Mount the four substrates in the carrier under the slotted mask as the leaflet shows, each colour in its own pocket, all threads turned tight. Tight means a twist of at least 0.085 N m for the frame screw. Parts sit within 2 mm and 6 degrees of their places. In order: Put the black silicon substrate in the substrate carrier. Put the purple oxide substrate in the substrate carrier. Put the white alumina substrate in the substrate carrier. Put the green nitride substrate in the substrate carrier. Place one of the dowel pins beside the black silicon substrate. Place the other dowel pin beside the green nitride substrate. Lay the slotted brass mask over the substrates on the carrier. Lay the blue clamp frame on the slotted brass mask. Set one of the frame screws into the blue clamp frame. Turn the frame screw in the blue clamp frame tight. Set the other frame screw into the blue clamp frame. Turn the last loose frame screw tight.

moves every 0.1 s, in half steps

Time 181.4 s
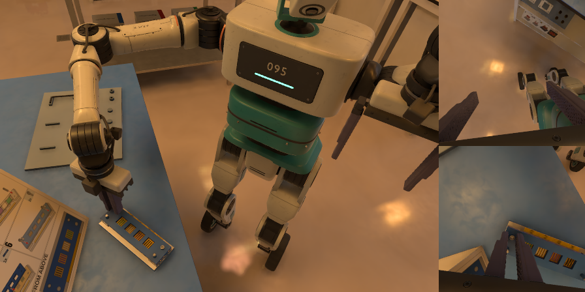C547 R445677352500600501596500471005e428601424 L583610340500600500414500551128e656552353

R500500500500396500500
R500500500500396500500
R500500500500394500500
R500500500500394500500
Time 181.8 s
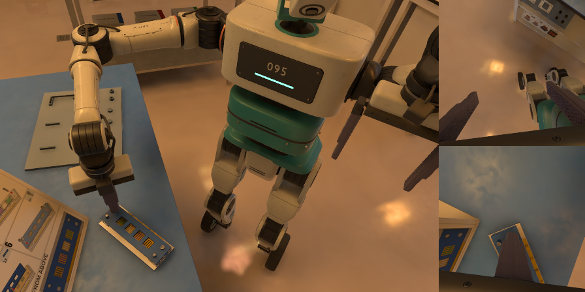C547 R445677352500600500587500549000e428601424 L583610340500600500414500551128e656552353

R500500500500394500500
R500502500500394500500e501494497
R500502500500394500500
R500500500500394500500
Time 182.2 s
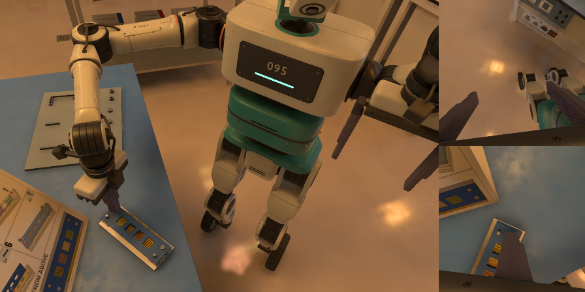C547 R445678352500600500525500597000e428601425 L583610340500600500414500551128e656552353

R500500500500394500500
R500498500500394500500
R500498500500394500500
R500500500500394500500
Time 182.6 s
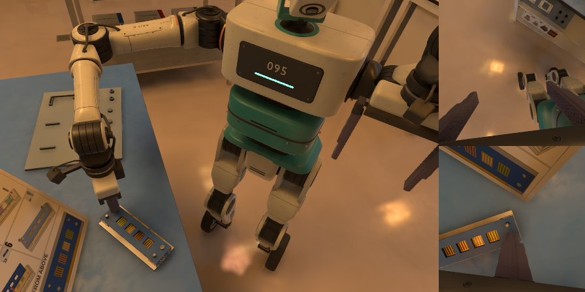C547 R445677352500600500446500584000e428601425 L583610340500600500414500551128e657552353

R500502500500394500500
R500500500500394500500e501492494
R500500500500396500500
R500500500500402500500
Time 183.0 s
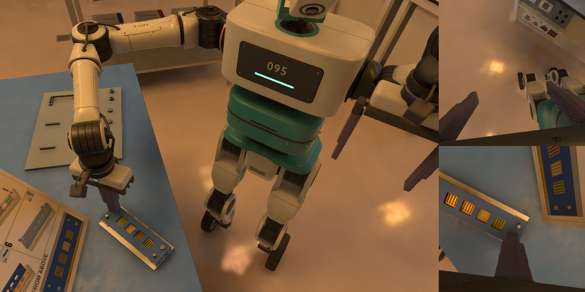C547 R445677352501600500402501520000e428600425 L583610340500600500414500551128e657552353

R498500501500438500500
hold
R500500500
hold
hold
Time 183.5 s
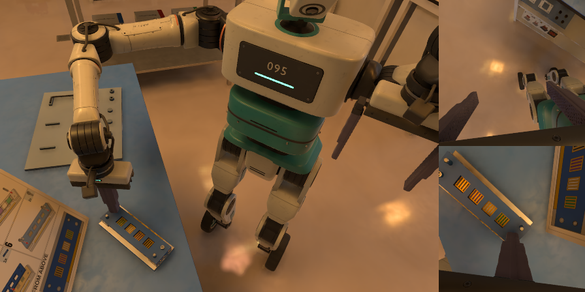C547 R445677352501600500400501502000e428600425 L583610340500600500414500551128e656552353

R500506500
R500512500500506500500
R500514500500538500500
R500520500500574500500
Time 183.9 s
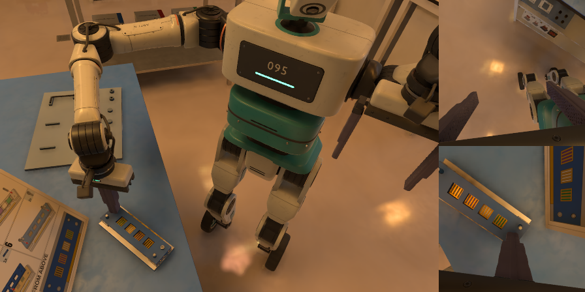C547 R445678352500600499403500522000e428601425 L583610340500600500414500551128e656552353

R500526500500590500500
R500532500502594499500
R500538500502594499500
R500542500502592499500
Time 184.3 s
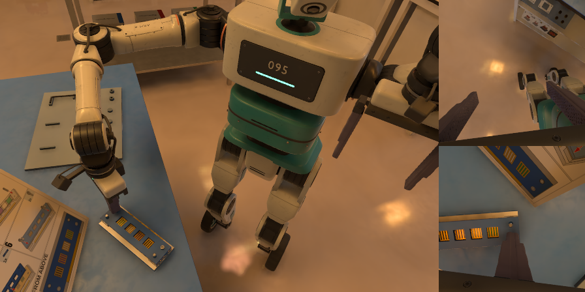C547 R445678352499600499440500580000e428602425 L583610341500600500414500551128e656552353

R500544500502592499500
R500546500501594497500
R500548500501594497500
R500548500501592497500
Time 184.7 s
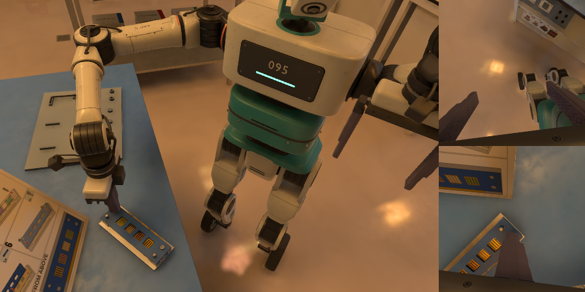C547 R445678352499600500507501600000e428603425 L584610341500600499414500551128e657552353

R500546500502592499500
R500546500502594499500
R500548500502594499500
R500548500499594498500
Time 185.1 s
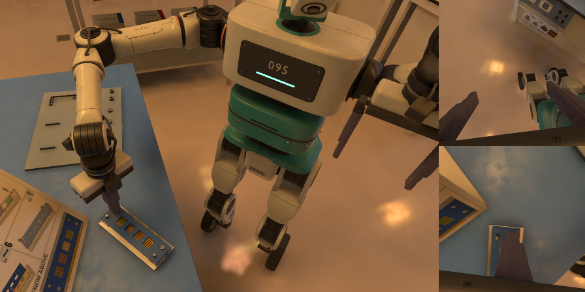C547 R445678352499600500570501571000e428604424 L584610341500600500414500551128e657552353

R499548498499592498500
R499548498501592497500
R500548500502594499500
R498548501502594499500
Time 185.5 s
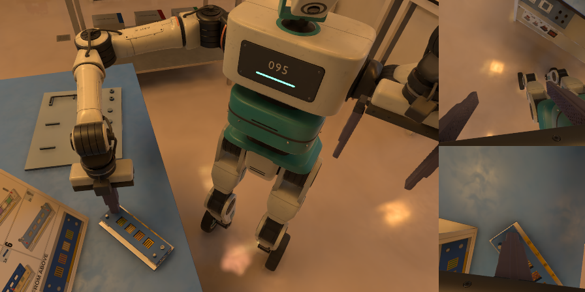C547 R445678352499600500600501509000e428605424 L584610341500600500414500551128e657552353

R498548501501594497500
R498548501501594497500
R498548501502594499500
R500548500502594499500
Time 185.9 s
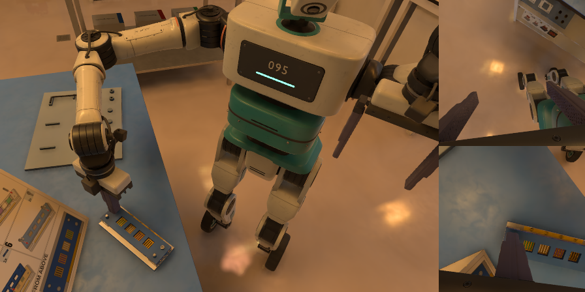C547 R444678352500600500582500442000e428606425 L583610341500600500414500551128e657552353

R500548500502594499500
R502548499501594497500
R502548499500594500500
R502548499502594499500
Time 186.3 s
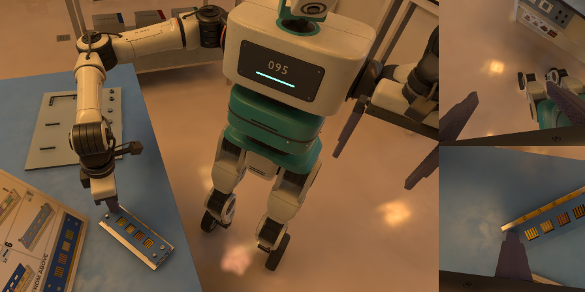C547 R444678352499600500525500403000e429608425 L583610341500600499414500551128e657552353

R502550499501594497500
R502550496499594498500
R502550496502594499500
R503548498502594499500
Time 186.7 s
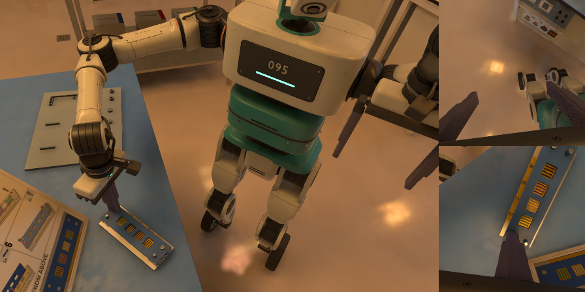C547 R444678352500600500456500410000e429609425 L583610341500600499414500551128e656552353

R503548498499594498500
R502548496499592498500
R501548494501562497500
R503548493502524499500
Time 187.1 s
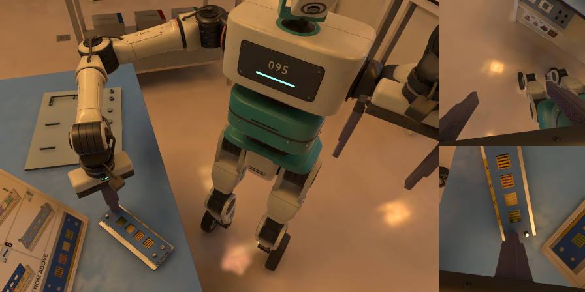C547 R444678353500600500416500445000e429611426 L584610341500600499414500551128e657552353

R503548493500506500500
hold
R497506495502500499500
R499508496501500497500
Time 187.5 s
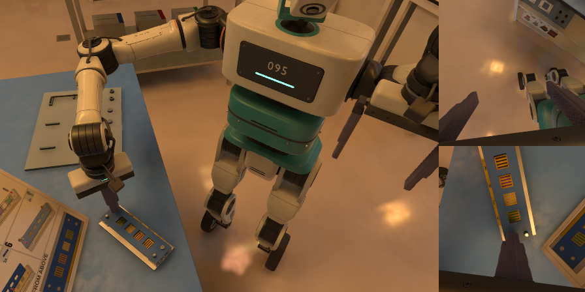C547 R444678352500600501416500446000e429611425 L583610340500600500414500551128e657552353

R503508493497502499540
R504480499497500499540
R506444498499500498540
R504416499500500500540
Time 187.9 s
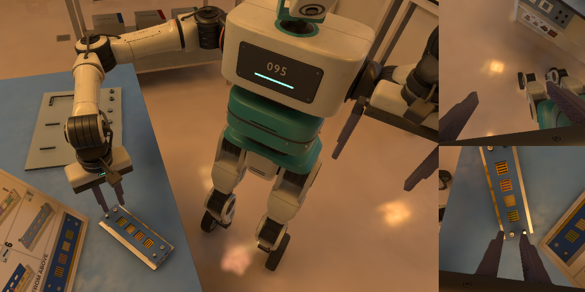C547 R445670352500600500416500446040e429608425 L583610340500600500414500551128e656552353

R511410505500500500540
R513412505500500500540
R512418504502500499540
R509434503502500499540
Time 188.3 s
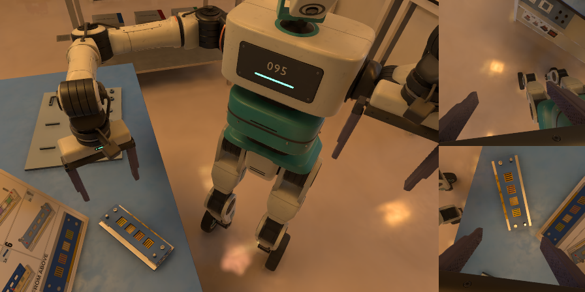C547 R447651353500600500416500446119e428601424 L583610340500600500414500551128e656552353

R508450502e500470493
R506472501e502472496
Re500488500
hold
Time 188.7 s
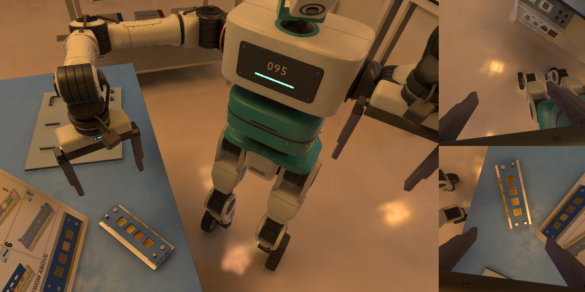C547 R448645353501600500416500446128e428596423 L583610340500600500414500551128e656552353

hold
hold
hold
hold
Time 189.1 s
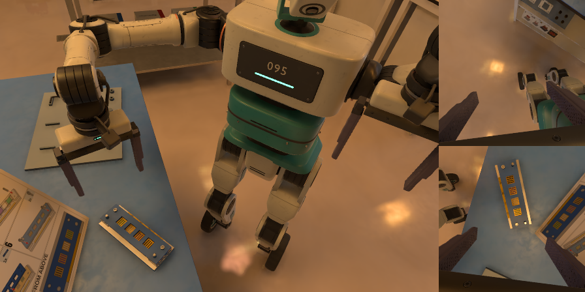C547 R448646353501600500416500446128e428596423 L583610340500600500414500551128e656552353

hold
hold
hold
hold
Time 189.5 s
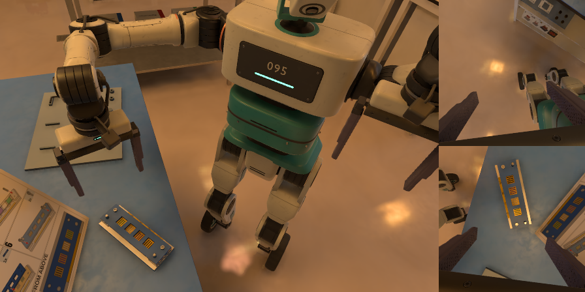C547 R448646353501600500416500446128e428596423 L583610340500600500414500551128e656552353

done
